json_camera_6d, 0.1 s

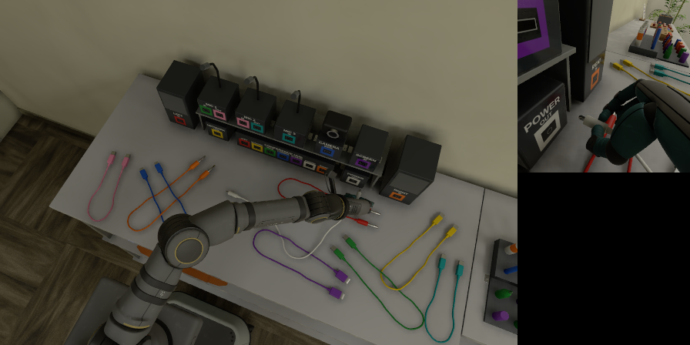R 275 73 1025, 22 -16 96, 93 32 -16, 3, tips 16 27 91, 16 47 92, 6 38 52. Base. Camera 1000, -1 -42 -91
{"arm": {"position": [0.275, 0.073, 1.025], "rotation": [0.284, -0.933, -0.220, 0.933, 0.322, -0.163], "gripper": 0.003, "thumb": [0.016, 0.027, 0.091], "index": [0.016, 0.047, 0.092], "middle": [0.006, 0.038, 0.052]}, "base": [0.000, 0.000, 0.000]}

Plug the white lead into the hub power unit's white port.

{"arm": {"position": [0.274, 0.072, 1.024], "rotation": [0.284, -0.933, -0.220, 0.933, 0.322, -0.163], "gripper": 0.000, "thumb": [0.016, 0.034, 0.088], "index": [0.016, 0.040, 0.088], "middle": [0.006, 0.038, 0.052]}, "base": [0.000, -0.006, 0.000]}
